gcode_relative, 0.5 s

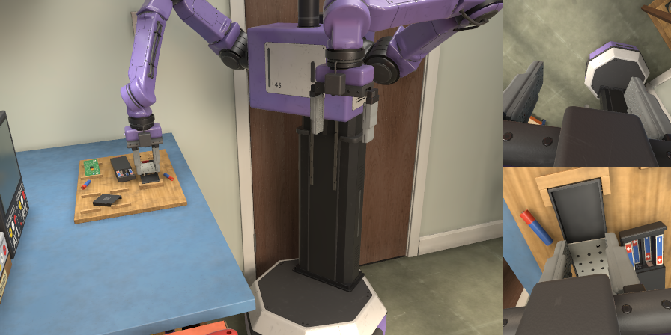R 473 -269 42, 0 -1 -100, 80 -60 0, 40. L 488 327 250, 0 0 -100, 0 -100 0, 94. Camera 1266 699 526, -74 -56 -38, -59 80 -4

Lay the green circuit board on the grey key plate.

T1 G91 G1 X0.1 Y-0.1 Z4.1 A-0.1 B0.1 C0.0 S55.4
